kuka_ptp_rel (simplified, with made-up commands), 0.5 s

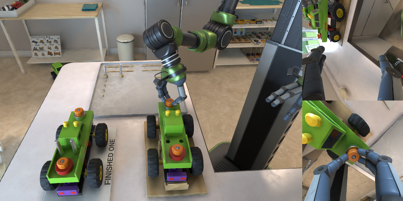R joints -3 14 97 41 -111 98, 532 -139 1083, 0 -4 -100, 17 -99 4, 20, tips 0 -18 144, 12 19 146, -12 19 146. L joints -21 -40 145 0 -100 1, 298 141 1100, 65 -24 -72, -68 25 -69, 126, tips 0 75 145, 12 -74 147, -12 -74 147. Torso joints 831. Base. Camera 965 287 1567, -49 -61 -63, -78 63 0

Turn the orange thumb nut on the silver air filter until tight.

R: PTP_REL {A1 0.11, A2 -2.60, A3 2.69, A4 -2.52, A5 9.88, A6 12.64}
R: GRIP(2.5)
R: SET_thumb({thumb_x 0.0, thumb_y 17.7, thumb_z -11.4})
R: SET_index({index_x 0.0, index_y -15.5, index_z -7.8})
R: SET_middle({middle_x 0.0, middle_y -14.7, middle_z -7.2})
L: PTP_REL {A1 0.07, A2 0.18, A3 -0.08, A4 0.01, A5 -0.14, A6 -0.07}
